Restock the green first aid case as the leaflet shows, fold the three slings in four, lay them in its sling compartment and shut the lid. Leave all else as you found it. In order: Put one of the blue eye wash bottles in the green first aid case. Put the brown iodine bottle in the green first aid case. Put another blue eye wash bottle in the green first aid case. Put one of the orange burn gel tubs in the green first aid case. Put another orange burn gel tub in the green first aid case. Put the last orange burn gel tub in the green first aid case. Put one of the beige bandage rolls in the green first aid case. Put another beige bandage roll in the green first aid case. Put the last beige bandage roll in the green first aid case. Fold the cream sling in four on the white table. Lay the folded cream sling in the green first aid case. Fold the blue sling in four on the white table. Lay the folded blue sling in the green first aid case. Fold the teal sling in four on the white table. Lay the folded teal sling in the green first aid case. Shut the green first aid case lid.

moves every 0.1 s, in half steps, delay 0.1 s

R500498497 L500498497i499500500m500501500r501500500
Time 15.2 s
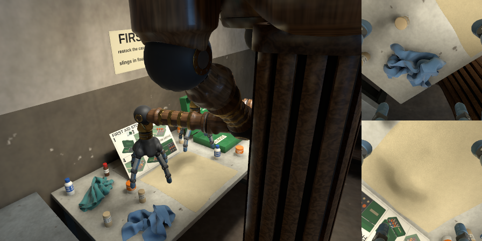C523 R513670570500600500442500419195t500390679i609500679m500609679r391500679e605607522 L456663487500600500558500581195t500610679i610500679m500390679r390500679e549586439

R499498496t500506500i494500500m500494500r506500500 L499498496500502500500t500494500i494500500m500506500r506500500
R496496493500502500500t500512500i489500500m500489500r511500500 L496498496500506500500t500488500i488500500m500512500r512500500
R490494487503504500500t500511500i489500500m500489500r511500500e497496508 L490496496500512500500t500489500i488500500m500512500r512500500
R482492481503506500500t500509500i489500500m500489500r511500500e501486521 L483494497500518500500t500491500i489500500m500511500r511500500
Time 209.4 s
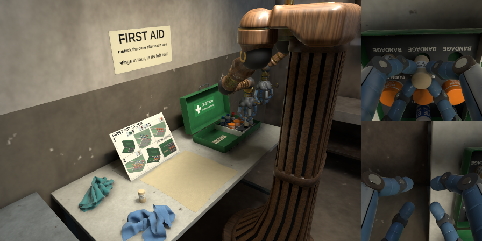C523 R662674739500600500400500497046t500467679i533500679m500533679r468500679e722531693 L619693694500600499503499400027t500523678i523500678m500476678r476500678e563601608

Lt500492496i489500495m498514493r512499494
hold
hold
hold
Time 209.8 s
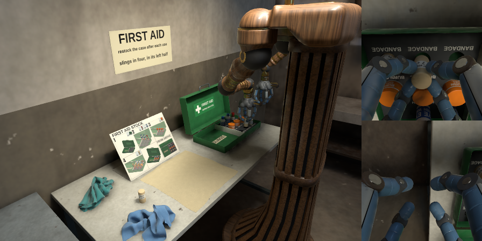C523 R662674739500600500400500497046t500467679i533500679m500533679r468500679e722531693 L618693694500600500503500400027t500523678i524500678m500476678r476500678e563602607

hold
L499496496
hold
hold
hold
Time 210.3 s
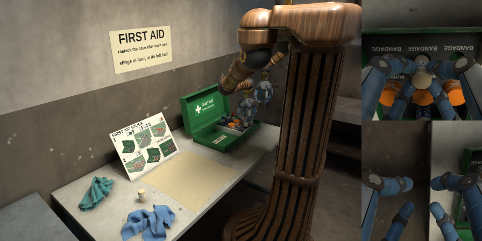C523 R662674739500600500400500497046t500467679i533500679m500533679r468500679e722531693 L618693694500600500503500400027t500523678i524500678m500476678r476500678e563602607

L499500496
L500502494
L501506493
L500508494
L499508496
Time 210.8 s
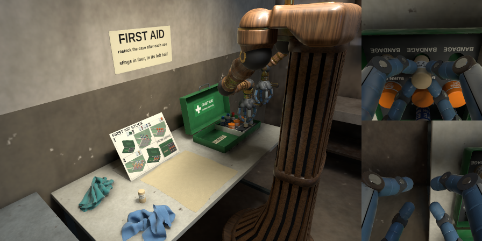C523 R662674739500600500400500497046t500467679i533500679m500533679r468500679e722531693 L618695694500600500503500400027t500523678i524500678m500476678r476500678e563602607

L501508496
L501508496
L500506497
L500506497
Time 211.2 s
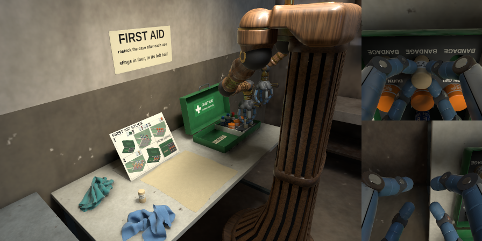C523 R662674739500600500400500497046t500467679i533500679m500533679r468500679e722531693 L618697694500600500503500400027t500523678i524500678m500476678r476500678e564603607

L501508496
L501508496
L500506497
L500506497
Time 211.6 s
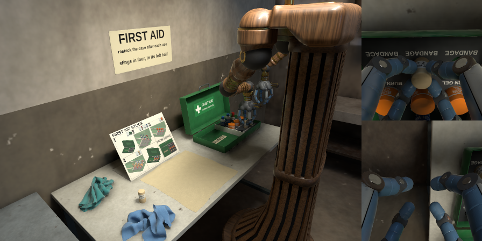C523 R662674739500600500400500497046t500467679i533500679m500533679r468500679e722531693 L618699694500600500503500400027t500523678i524500678m500476678r476500678e565603607

L499508496
L499508496
L500506497
L500504497
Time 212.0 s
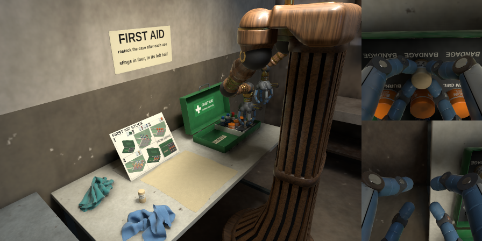C523 R662674739500600500400500497046t500467679i533500679m500533679r468500679e722531693 L618701694500600500503500400027t500523678i524500678m500476678r476500678e566604606

Li488499494m499514493r513498494
Lt500489495i486499493m499516492r515498493
Lt500488493i484499491m499518490r517498491
Li483499491m499519489r518498490
L500498497t500488493
Lt500488494m499519490
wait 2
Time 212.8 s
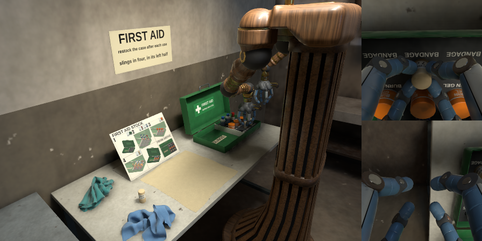C523 R662674739500600500400500497046t500467679i533500679m500533679r468500679e722531693 L618701694500600500503500400027t500523678i523500678m500476677r476500678e566604606

Lt500493496i490500495m499512494r511499495
Lt500499499i498500499m500502499r502500499
Lt500501500i501500500m500499500r499500500
Lt500501500i501500500m500499500r499500500
Lt500502500i502500500m500499500r498500500
Lt500502500i502500500m500498500r498500500
Lt500506500i506500500m500494500r494500500
Lt500506500i506500500m500493500
Li505500501m500496501
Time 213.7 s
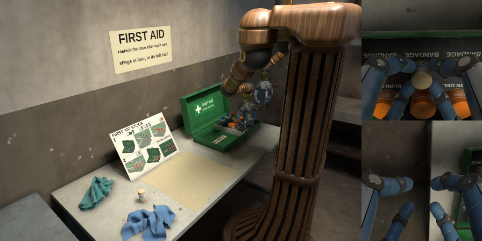C523 R662674739500600500400500497046t500467679i533500679m500533679r468500679e722531693 L618701694500600500503500400034t500526678i526500678m500473678r473500678e566604606

Li503500501m500498501r498500501
Lt500501501
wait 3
L500478494
L500458494
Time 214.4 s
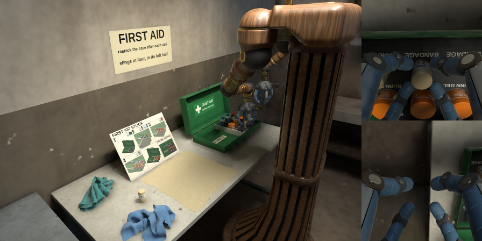C523 R662674739500600500400500497046t500467679i533500679m500533679r468500679e722531693 L618701694500600500503500400045t500532679i532500679m500467679r467500679e566604606

L500448497
L500452497
L500470497
hold
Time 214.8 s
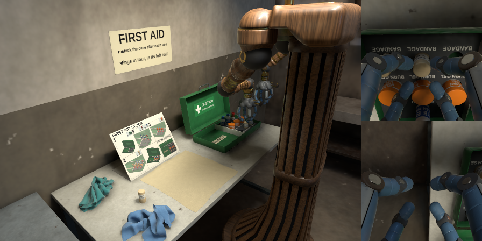C523 R662674739500600500400500497046t500467679i533500679m500533679r468500679e722531693 L618692694500600501503501400045t500532679i532500679m500467679r467500679e562603607

hold
hold
L499498496
hold
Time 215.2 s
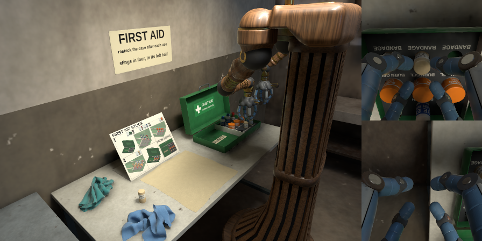C523 R662674739500600500400500497046t500467679i533500679m500533679r468500679e722531693 L618691694500600500503500400045t500532679i532500679m500467679r467500679e562602607

L496496493t500503500i504500500m500497500r497500500
L490492484
L479488470i503500500
L465480456e445514478
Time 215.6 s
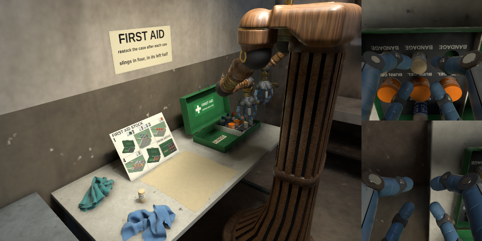C523 R662674739500600500400500497046t500467679i533500679m500533679r468500679e722531693 L617690692500600500503500400050t500535679i535500679m500465679r465500679e559603606

L451474445e429518471
L442470433e424524460
L438472426e427526451
L435476426e432524449
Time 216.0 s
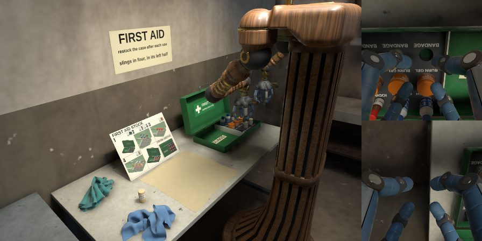C523 R662674739500600500400500497046t500467679i533500679m500533679r468500679e722531693 L605684679500600502503502400051t500535679i536500679m500464679r465500679e543609597

L435484426e437524444
L434492425e440526442
L431496425e444524437
L431498425e448522433
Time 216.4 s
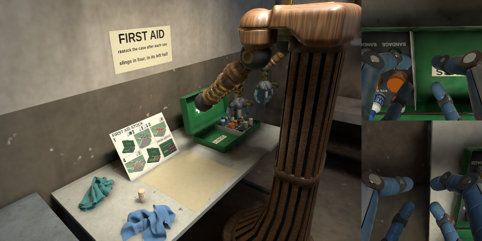C523 R662674739500600500400500497046t500467679i533500679m500533679r468500679e722531693 L593681665500600502503502400051t500535679i536500679m500464679r465500679e527616582

L431498425e451520433
L431500425e452518432
L431498425e455514429
L431498425e458510426
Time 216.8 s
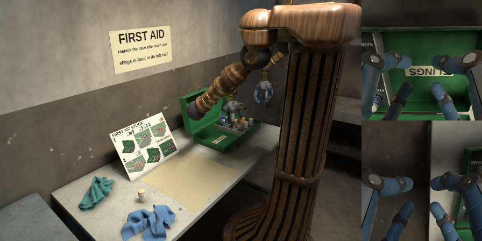C523 R662674739500600500400500497046t500467679i533500679m500533679r468500679e722531693 L576680646500600502503502400051t500535679i536500679m500464679r465500679e515621564

L431500425e458506423
L431500425e458502423
L431498425e460496422
L431498425e461492421
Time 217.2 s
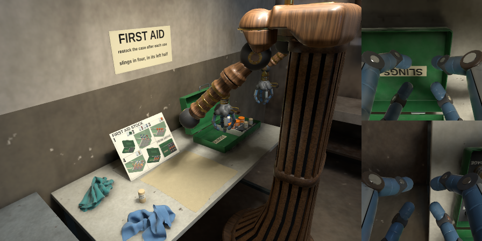C523 R662674739500600500400500497046t500467679i533500679m500533679r468500679e722532693 L563680632500600502503502400051t500535679i536500679m500464679r465500679e505624545

L430498426e462488419
L430498426e464484418
L431498425e468480416
L431498425e469476415
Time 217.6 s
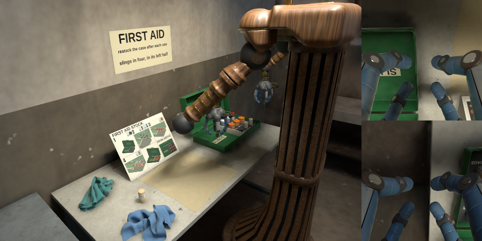C523 R662674739500600500400500497046t500467679i533500679m500533679r468500679e722532693 L549680615500600502503502400051t500535679i536500679m500464679r465500679e497621524

L431500425e471472414
L430500423
L431498425
L433496426
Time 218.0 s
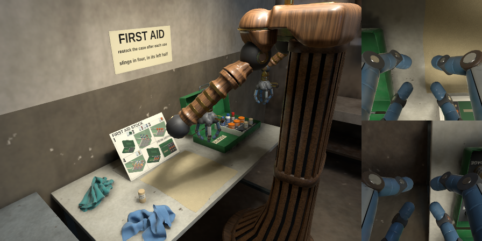C523 R662674739500600500400500497046t500467679i533500679m500533679r468500679e722532693 L532680597500600501503501400051t500535679i536500679m500464679r465500679e491615503

L431498425
L431498425
L433498426
L433498426
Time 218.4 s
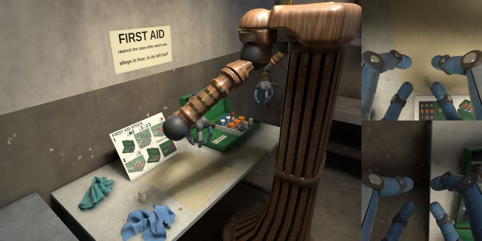C523 R662674739500600500400500497046t500467679i533500679m500533679r468500679e722532693 L517679580500600501503501400051t500535679i536500679m500464679r465500679e489607481

L433498426
L433498426
L434498425
L433498426
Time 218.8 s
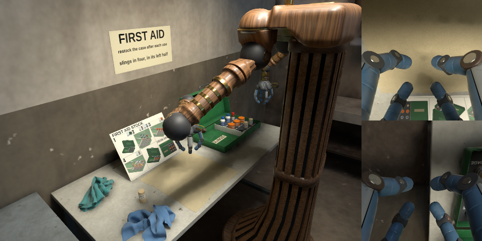C523 R662674739500600500400500497046t500467679i533500679m500533679r468500679e722532693 L502679564500600500503500400051t500535679i536500679m500464679r465500679e491597463

L430498426
L428500427e515452444
L430502429
L428504430
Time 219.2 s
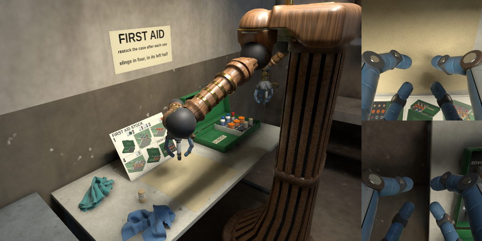C523 R662674739500600500400500497046t500467679i533500679m500533679r468500679e722532693 L488679550500600500503500400051t500535679i536500679m500464679r465500679e496587448

L427504432
L428502430
L428502430
L428502430
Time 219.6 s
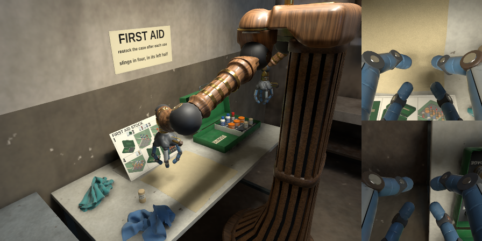C523 R662674739500600500400500497046t500467679i533500679m500533679r468500679e722532693 L472680534500600500503500400051t500535679i536500679m500464679r465500679e500579438

L430502432
L430502432e509478483
L428504430e504478487
L428508430e504484490
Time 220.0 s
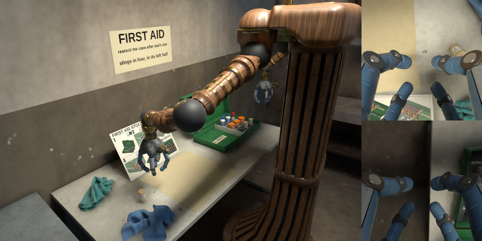C523 R662674739500600500400500497046t500467679i533500679m500533679r468500679e722532693 L457680519501600500503500400051t500535679i536500679m500464679r465500679e503574433

L437514433
L449524443
L465528456
L480520472
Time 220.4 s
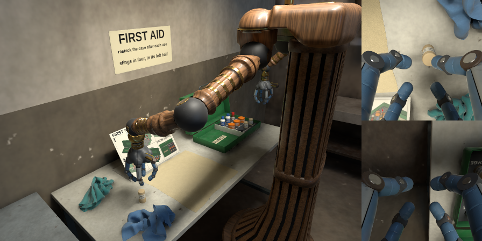C523 R662674739500600500400500497046t500467679i533500679m500533679r468500679e722532693 L442685503501600500503500400051t500535679i536500679m500464679r465500679e505573432

L492512486
L497504494
L501500499
hold
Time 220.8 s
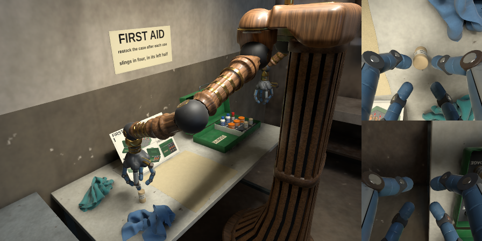C523 R662674739500600500400500497046t500467679i533500679m500533679r468500679e722532693 L439687501500600500503500400051t500535679i536500679m500464679r465500679e505574432

hold
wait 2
L503500500
hold
hold
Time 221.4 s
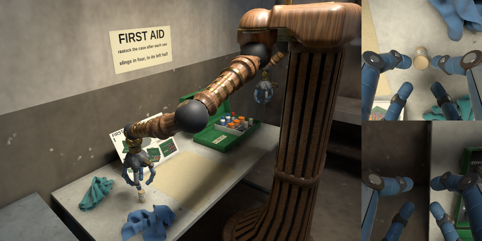C523 R662674739500600500400500497046t500467679i533500679m500533679r468500679e722532693 L440688501500600500503500400051t500535679i536500679m500464679r465500679e505574432

hold
L501506499
L503516500
L503532500
L501544499e494522514
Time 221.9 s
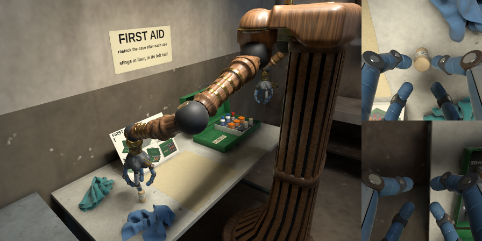C523 R662674739500600500400500497046t500467679i533500679m500533679r468500679e722532693 L440690501500600500503500400051t500535679i536500679m500464679r465500679e505575432

L501548499
L501546499
L501534499
L501520499
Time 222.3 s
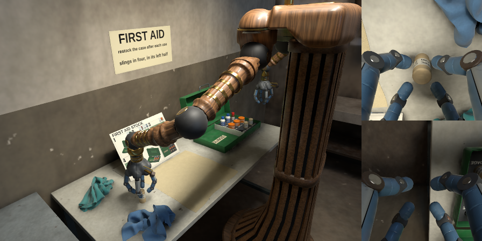C523 R662674739500600500400500497046t500467679i533500679m500533679r468500679e722532693 L440701501500600500503500400051t500535679i536500679m500464679r465500679e505581435

L501508499
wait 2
Lt500496500i497500500m500503500r503500500
Lt500491500i492500500m500508500r509500500
Lt500487500i488500500m500512500r512500500
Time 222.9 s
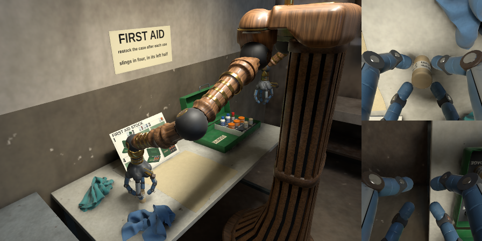C523 R662674739500600500400500497046t500467679i533500679m500533679r468500679e722532693 L440703501500600500503500400050t500535679i535500679m500465679r465500679e505583436

Lt500494500i489500500m500511500r511500500
Lt500495500i494500500m500506500r506500500
Lt500497498i498500498m500503498r503500498
Lt500492496i492500495m500509495r509499494
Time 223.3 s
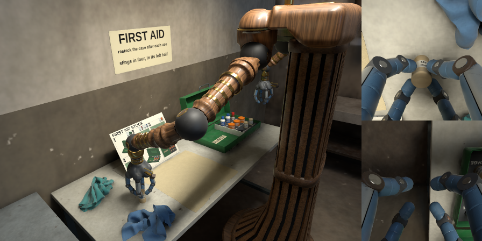C523 R662674739500600500400500497046t500467679i533500679m500533679r468500679e722532693 L440702501500600500503500400031t500525680i525500680m500474680r475501680e505583436

Lt500489494i486500492m499515492r515499491
Lt500491495i488500494m499513493r513500493
Lt500491496i488500494m499514493r513500494
Lt500491496i488500494r514500494
